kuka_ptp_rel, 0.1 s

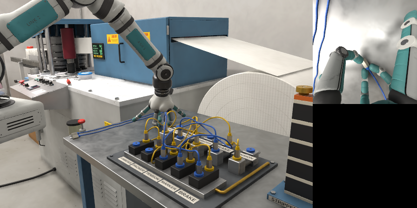R joints 25 49 89 23 39 96, 647 -201 808, 19 18 -97, -72 -64 -26, 23, tips 0 -19 133, 113 -37 129, 11 16 133, -11 15 133, -110 -36 132. Torso joints 654. Base. Camera -289 -756 1189, 82 50 -26, 51 -86 -3

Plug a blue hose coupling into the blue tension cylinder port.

PTP_REL {A1 -0.01, A2 -0.94, A3 0.13, A4 -0.37, A5 0.74, A6 0.49}
GRIP(6.4)
SET_index({index_x -1.2, index_y 0.5, index_z 0.9})
SET_middle({middle_x 0.5, middle_y 1.2, middle_z -1.5})
SET_ring({ring_x -0.4, ring_y 0.7, ring_z -1.6})
SET_little({little_x 1.2, little_y 0.6, little_z 1.2})
